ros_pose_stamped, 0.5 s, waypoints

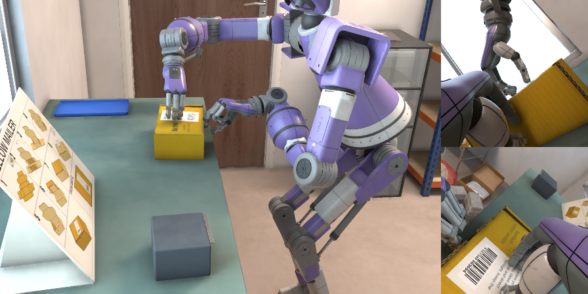R 518 9 918, 7 -4 -100, 5 100 -3, 29, tips 15 24 124, 21 67 125, 4 70 125, -12 70 121. L 416 21 869, 69 14 -71, -71 -5 -70, 6, tips 15 -31 124, 16 -61 125, 7 -44 74, -10 -40 66. Base. Camera 690 1401 1480, -20 -88 -44, -98 21 2
right_pose: {position: {x: 0.5176, y: 0.0093, z: 0.9176}, orientation: {x: 0.027, y: 0.999, z: -0.018, w: 0.036}}
right_gripper: {position: 0.0291}
right_thumb: {thumb_x: 0.0151, thumb_y: 0.0243, thumb_z: 0.1243}
right_index: {index_x: 0.0207, index_y: 0.0671, index_z: 0.1249}
right_middle: {middle_x: 0.0041, middle_y: 0.0697, middle_z: 0.1250}
right_ring: {ring_x: -0.0123, ring_y: 0.0697, ring_z: 0.1214}
left_pose: {position: {x: 0.4156, y: 0.0211, z: 0.8686}, orientation: {x: -0.687, y: 0.620, z: -0.226, w: 0.305}}
left_gripper: {position: 0.0060}
left_thumb: {thumb_x: 0.0152, thumb_y: -0.0313, thumb_z: 0.1242}
left_index: {index_x: 0.0157, index_y: -0.0613, index_z: 0.1250}
left_middle: {middle_x: 0.0067, middle_y: -0.0435, middle_z: 0.0739}
left_ring: {ring_x: -0.0100, ring_y: -0.0404, ring_z: 0.0661}
base: {forward: 0.0000, left: 0.0000, turn_left: 0.000}

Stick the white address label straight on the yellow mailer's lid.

right_pose: {position: {x: 0.4837, y: 0.0143, z: 0.9150}, orientation: {x: 0.026, y: 0.999, z: -0.020, w: 0.034}}
right_gripper: {position: 0.0316}
right_thumb: {thumb_x: 0.0152, thumb_y: 0.0247, thumb_z: 0.1245}
right_index: {index_x: 0.0209, index_y: 0.0718, index_z: 0.1258}
left_pose: {position: {x: 0.4162, y: 0.0209, z: 0.8682}, orientation: {x: -0.687, y: 0.620, z: -0.225, w: 0.305}}
left_gripper: {position: 0.0076}
left_thumb: {thumb_x: 0.0150, thumb_y: -0.0307, thumb_z: 0.1241}
left_index: {index_x: 0.0147, index_y: -0.0643, index_z: 0.1260}
left_middle: {middle_x: 0.0066, middle_y: -0.0434, middle_z: 0.0731}
left_ring: {ring_x: -0.0100, ring_y: -0.0407, ring_z: 0.0654}
base: {forward: 0.0000, left: -0.0001, turn_left: 0.000}
